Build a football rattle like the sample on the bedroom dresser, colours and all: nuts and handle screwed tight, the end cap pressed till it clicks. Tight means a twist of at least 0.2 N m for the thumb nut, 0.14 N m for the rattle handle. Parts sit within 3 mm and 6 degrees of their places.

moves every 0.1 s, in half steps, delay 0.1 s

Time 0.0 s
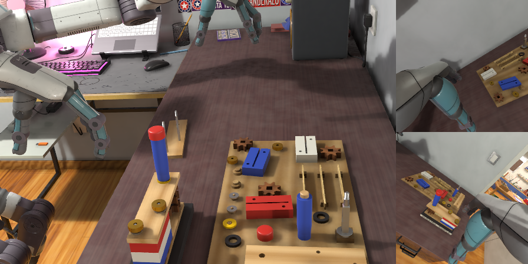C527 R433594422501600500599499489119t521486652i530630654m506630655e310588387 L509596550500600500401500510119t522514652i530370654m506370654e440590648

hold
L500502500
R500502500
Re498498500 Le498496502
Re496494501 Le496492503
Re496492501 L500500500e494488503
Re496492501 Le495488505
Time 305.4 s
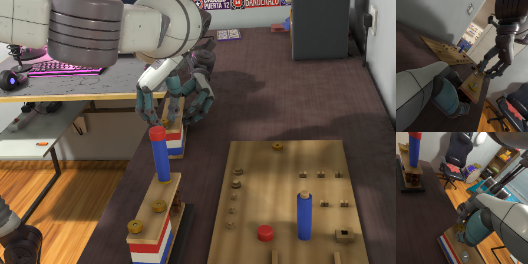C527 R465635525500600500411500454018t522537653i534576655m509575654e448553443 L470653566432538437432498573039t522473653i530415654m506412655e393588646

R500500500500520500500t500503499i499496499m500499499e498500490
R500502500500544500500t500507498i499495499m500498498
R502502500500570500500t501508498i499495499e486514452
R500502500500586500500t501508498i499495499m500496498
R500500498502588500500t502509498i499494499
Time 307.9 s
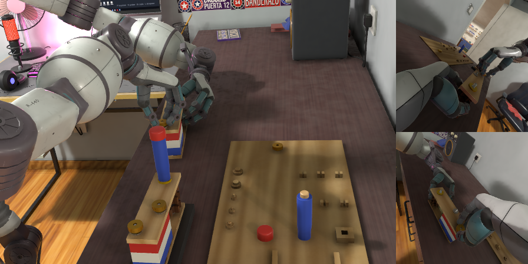C527 R465635524498600501591501542016t521538653i534575654m508573654e417584399 L470653566432538437432498573039t522473653i530415654m506412655e393588646

R499502504496584499500e520544584
R499500504495556497500
hold
hold
hold
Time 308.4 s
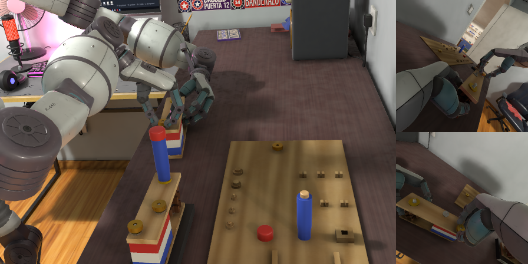C527 R465635524499600501599501489016t520538653i533575654m508573654e419593413 L470653566432538437432498573039t522473653i530415654m506412655e393588646

Rt502506499i500497500m500499500
Rt499500500i500499500m500499500
Rt500499500i500501500m500501500
R498502502500496500500t500499500
R498502502500490500500i500501500m500502500
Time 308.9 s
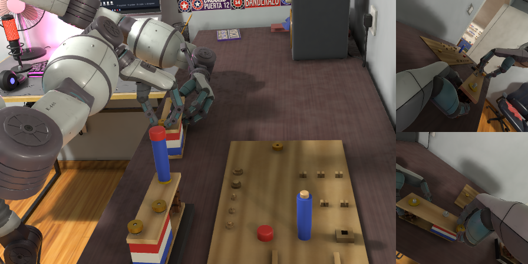C527 R465635525500600501599500489018t519537653i534576655m508574655e419593413 L470653566432538437432498573039t522473653i530415654m506412655e393588646

R498500500500482500500t501499500i500502500
R500490500500472500500t501495500i500505500m500506500e505474473
R500480500500462500500t501493500i500507500m500511499e506462462
R502482500500446500500t501496500m501511499e501452447
R500494498502430502500m501505500e493448436
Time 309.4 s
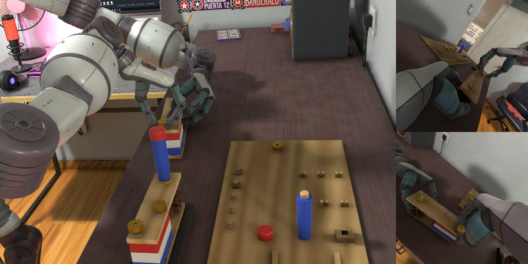C527 R465634525500600500600500504025t520534653i534580654m508578655e420588408 L470653566432538437432498573039t522473653i530415654m506412655e393588646

R501500496502420502500
R501500496502418502500i500501500
R502498498504418501500m500499500e504436451
R502500500504418501500
R502498500504420501500
